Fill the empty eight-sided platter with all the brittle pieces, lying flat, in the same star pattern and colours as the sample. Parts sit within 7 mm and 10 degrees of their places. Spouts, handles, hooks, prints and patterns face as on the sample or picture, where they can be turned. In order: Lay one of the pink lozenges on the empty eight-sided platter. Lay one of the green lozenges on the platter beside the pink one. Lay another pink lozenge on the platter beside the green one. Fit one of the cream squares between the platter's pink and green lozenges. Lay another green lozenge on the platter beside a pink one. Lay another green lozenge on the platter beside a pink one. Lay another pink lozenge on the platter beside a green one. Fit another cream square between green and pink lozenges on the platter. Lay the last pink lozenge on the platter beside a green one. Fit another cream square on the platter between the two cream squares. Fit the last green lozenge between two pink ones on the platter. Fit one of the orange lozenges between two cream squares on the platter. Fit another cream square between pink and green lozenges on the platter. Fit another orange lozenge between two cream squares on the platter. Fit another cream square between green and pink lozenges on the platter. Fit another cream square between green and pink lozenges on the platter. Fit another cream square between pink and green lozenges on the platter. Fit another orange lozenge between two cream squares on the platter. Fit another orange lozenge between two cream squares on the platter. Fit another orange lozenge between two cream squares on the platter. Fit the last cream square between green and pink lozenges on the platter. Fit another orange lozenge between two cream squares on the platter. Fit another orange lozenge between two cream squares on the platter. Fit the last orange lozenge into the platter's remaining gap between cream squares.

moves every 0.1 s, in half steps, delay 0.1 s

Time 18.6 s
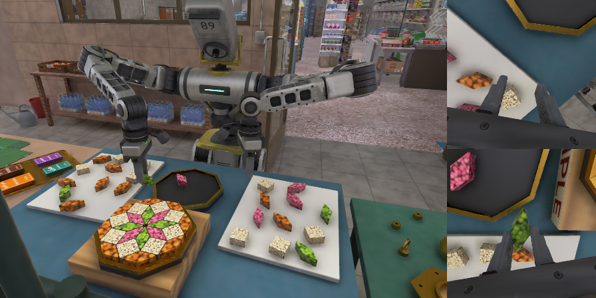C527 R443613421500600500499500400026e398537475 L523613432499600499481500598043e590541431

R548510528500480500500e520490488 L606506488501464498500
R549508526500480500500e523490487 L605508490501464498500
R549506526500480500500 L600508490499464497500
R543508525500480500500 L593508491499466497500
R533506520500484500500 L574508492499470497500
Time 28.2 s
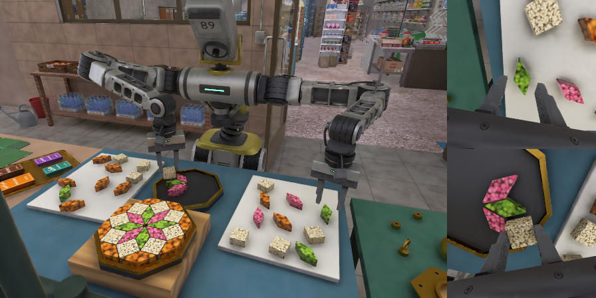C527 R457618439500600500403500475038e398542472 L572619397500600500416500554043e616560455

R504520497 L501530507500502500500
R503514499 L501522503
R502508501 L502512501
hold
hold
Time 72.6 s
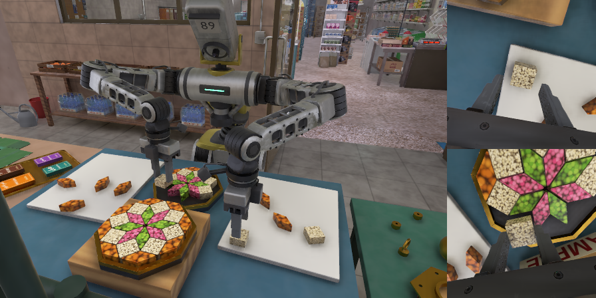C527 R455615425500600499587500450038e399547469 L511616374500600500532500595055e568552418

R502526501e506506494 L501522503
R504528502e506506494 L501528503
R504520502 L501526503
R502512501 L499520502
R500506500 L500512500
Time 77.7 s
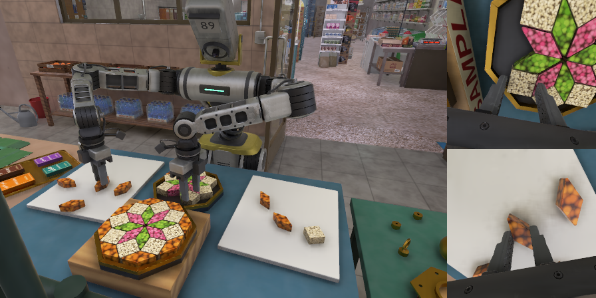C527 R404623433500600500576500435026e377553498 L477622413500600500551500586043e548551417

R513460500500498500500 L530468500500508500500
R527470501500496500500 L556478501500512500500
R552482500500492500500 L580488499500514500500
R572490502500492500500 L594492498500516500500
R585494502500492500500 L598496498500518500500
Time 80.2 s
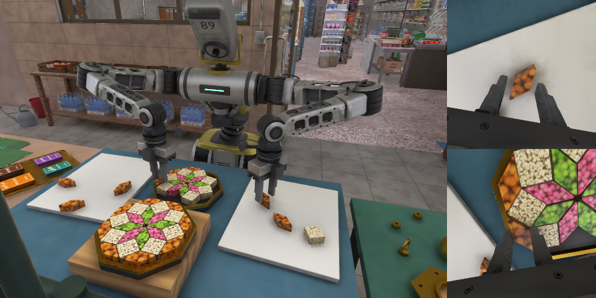C527 R451622433500600500586500450026e394549474 L532623412500600500578500563043e599555434

hold
R500500500500500500506 L500500500500500500480
hold
hold
hold
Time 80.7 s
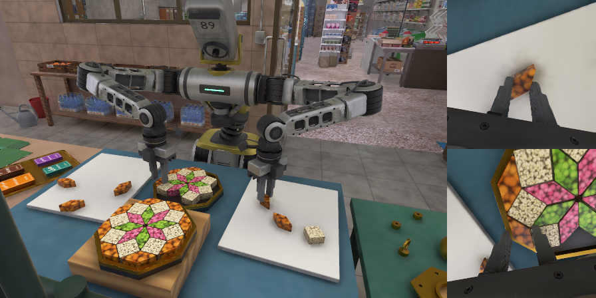C527 R451622433500600500586500450032e394549474 L532623412500600500578500563026e599555434

R500496500 L500498500
R497482501 L500480500
R494470499500504500511 L499462502500502500500
R481472497500512500500 L488460505500508500500
R464482490500518500500 L472468510500516500500
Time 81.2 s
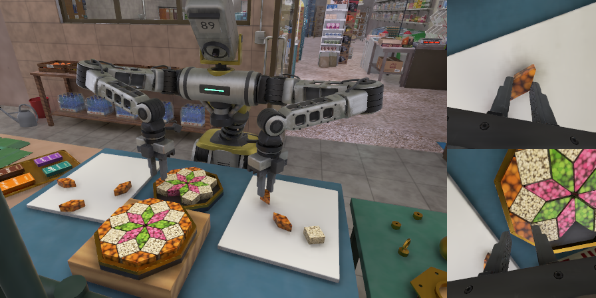C527 R450618433500600500585500448043e393548474 L532618413500600500579500562026e600554435

R448490486500522500500 L447480519500522500500
R440494486500524500500 L429490528500524500500e441476462
R436498484500524500500e478498529 L414498534500524500500e424472455
R436502484500526500500 L407500534500524500500
R439504483500526500500 L409502535500526500500
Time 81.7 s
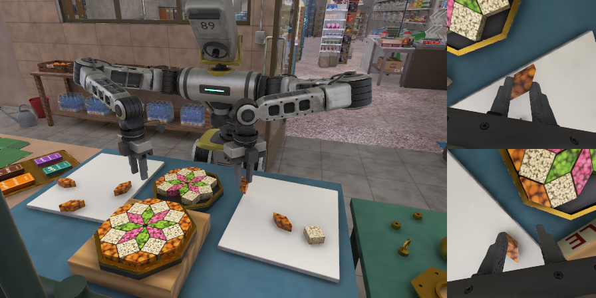C527 R434615429500600500572500431043e388547481 L514614420500600500590500544026e587548427

R442504485500524500500 L417504533500524500500
R456504490500518500500 L434506526499520502500
R470504493499514502500 L455506517501516503500
R486502497499508502500 L480502508
L495500502
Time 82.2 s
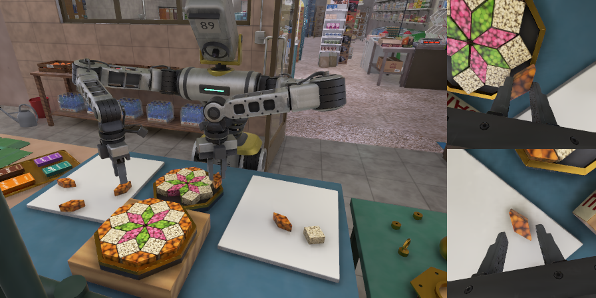C527 R422617426500600500558500418043e384549486 L496615427500600500597500526026e567547419

R500500500
L500500500
R500502500 L500502500
R502510501 L497514501
R504522502500502500500 L496526503
R502528501 L496528500
R501526498 L497520501
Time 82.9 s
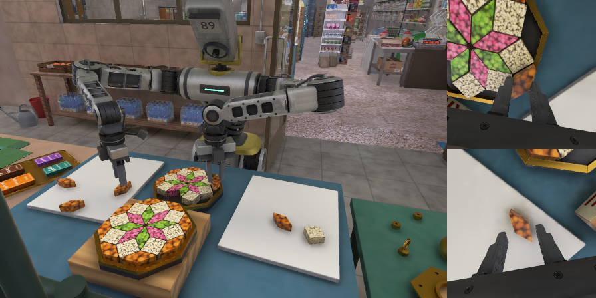C527 R422619427500600500557500418043e384550486 L495618427500600500597500526026e565548418

R501518498 L497514501
R502510501 L500508500
R500504500
L500500500
hold
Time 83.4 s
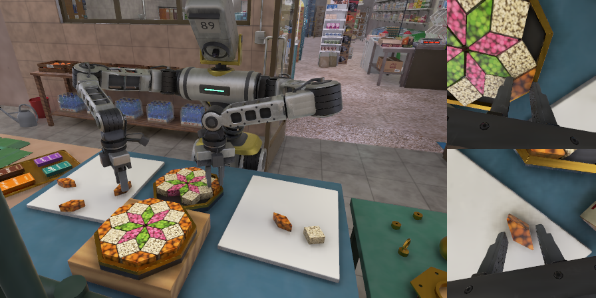C527 R422623426500600500557500418043e384552485 L495622427500600500597500526026e565550418

R500500500500500500480 L500500500500500500505
hold
hold
hold
R500496500 L500498500
R500480500 L501484498
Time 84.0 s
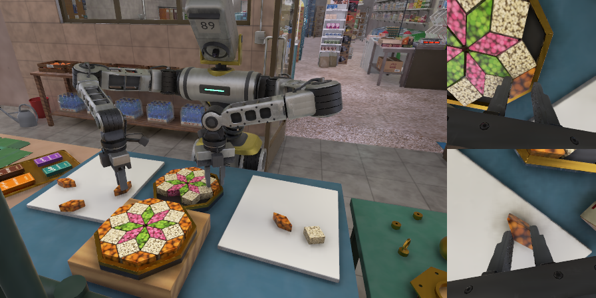C527 R422623426500600500557500418026e384552485 L495622427500600500597500526031e564550418

R502462501 L507470495500502500524
R512458499500504500500 L526468482e530482512
R526466494500508500500 L546476465500504500500e548488516
R550480488500510500500e527480471 L566486449500506500500e566500521
R569488485500512500500e538480459 L578492439
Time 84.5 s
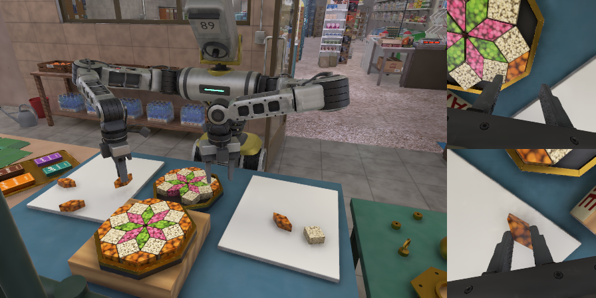C527 R425615426500600500555500416026e385548485 L500616423500600500597500524055e571547420

R582488482500512500500 L584492436500504500500
R587488481500512500500 L584492436498506499500
R590488480500512500500 L582496435499506497500
R590488480501512498500 L581500437
R590492480501512498500 L583502438500504500500
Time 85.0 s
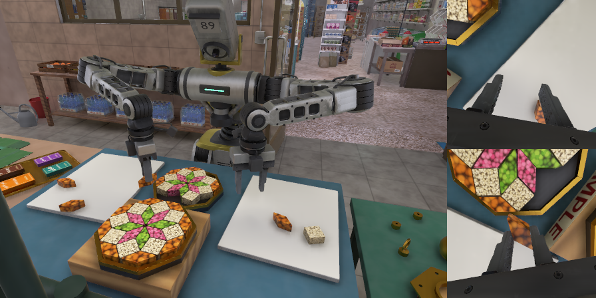C527 R447612421499600500545500410026e398544471 L522614405500600500598500519055e590551428

R590496480500512500500 L582502435500506500500e534508525
R590498480500512500500 L582504435498506499500e525504520
R589502482498514499500 L581506437498504499500
R586504483498514499500 L579508440500504500500
R579506483500512500500 L572508446500506500500
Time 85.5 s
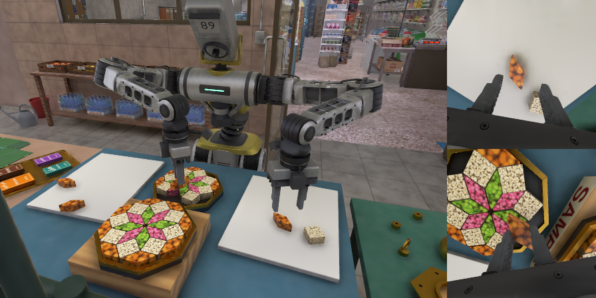C527 R475611414500600500532500405026e421544458 L547615386500600500599500515055e600554435

R561518487500508500500e558510481 L555508457
R541530490498506499500e541510488 L537508470498502499500
R519522494498504499500 L517504484
R505506498 L505500496
hold
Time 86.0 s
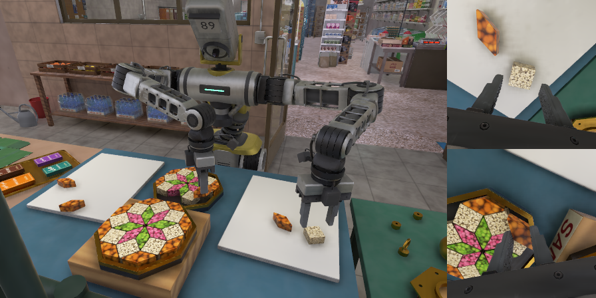C527 R487615412500600500526500403026e431547455 L558617377499600500599501512055e600556435

hold
R497514501 L500510500
R496528503 L499522502
R495528504 L497528501
R498520504 L498528499
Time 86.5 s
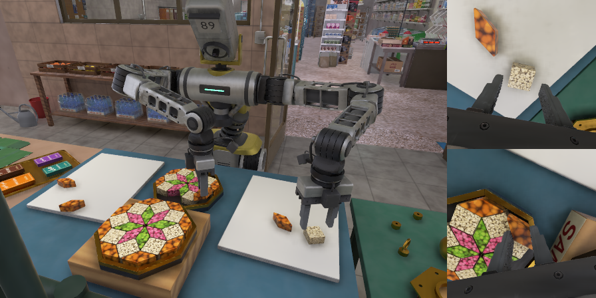C527 R486619412500600500526500403026e430548454 L558619377500600500599500512055e600556435

R499512502 L500520500
R500508500 L500510500
L500504500
hold
hold
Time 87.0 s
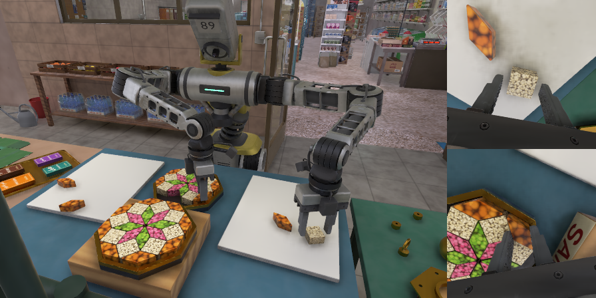C527 R486622412500600500526500403026e430550454 L558623377500600500599500512055e600558435

R500500500500500500506 L500500500500500500480
hold
hold
hold
R499498502 L500496500
R497484501 L500480500
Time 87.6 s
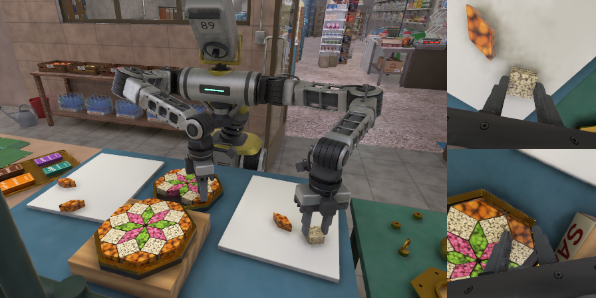C527 R486622412500600500526500403032e430550454 L558623377500600500599500512038e600558435

R493468501500500500511 L497462501
R469468506 L488458505
R442478510 L475466509501498498500
R418486513500502500500 L451478519e485482490
R405490517 L430488526500498500500
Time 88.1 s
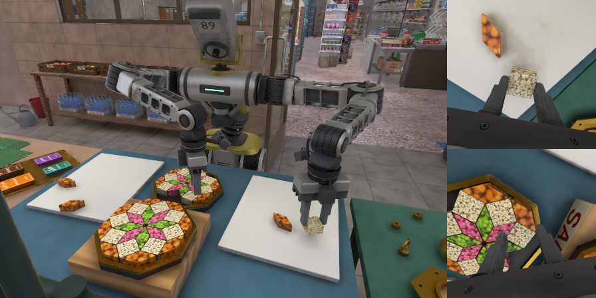C527 R477615414500600500525500403043e419545458 L554615378500600500599500513038e599554434

R399490519 L418492531500496500500
R399492519 L412492533500496500500
R399494519 L410492533500496500500
R398494518e433494553 L409492535499496502500
R398494518502502501500e439494556 L410494536501496503500e451482474
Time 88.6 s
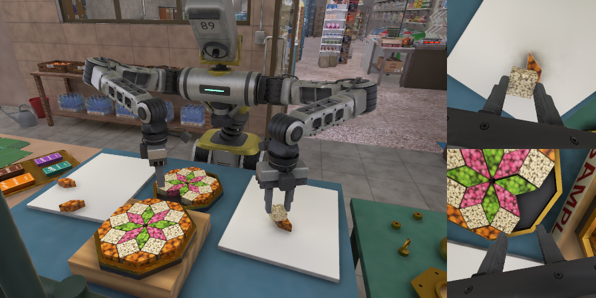C527 R452613419500600500525500403043e401544469 L533613387501600500599499516038e591552429

R399496519e443500556 L411494534
R399500519 L410492533500498500500
R399500519 L409490535500496500500
R399502519 L411488534500496500500
R399504519500502500500 L411486534500496500500
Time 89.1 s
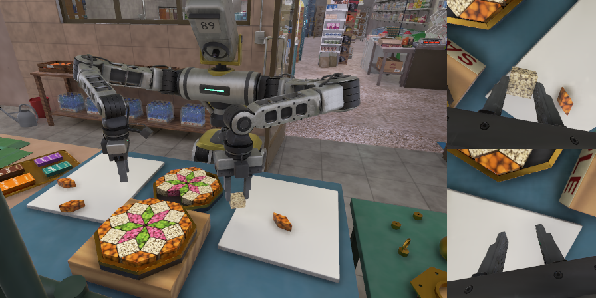C527 R424613424500600500524500403043e386545484 L508611397500600500598500519038e575548421

R398506518 L410484533500496500500
R398508518e473508551 L410484533
R399508519 L411490534499496502500
R402506518 L411498534e420490498
R405508517 L414504534502496501500
